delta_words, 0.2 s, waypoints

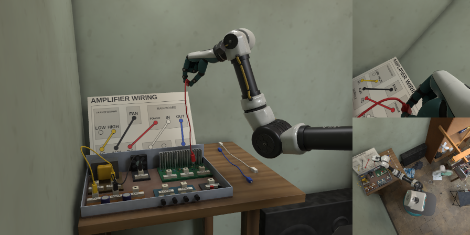R 41 103 1022, -37 89 27, -79 -45 41, 1, tips 16 35 124, 16 58 126, 6 45 63, -10 43 56, -22 42 51. Base. Camera 440, -1 22 98, 100 2 0

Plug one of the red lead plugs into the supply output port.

R left 45 down 8 near 23 tipnear 2 cw 4 tipleft 3 close 1t501513496i502488496m500500500r500500500l500500500 B500500500
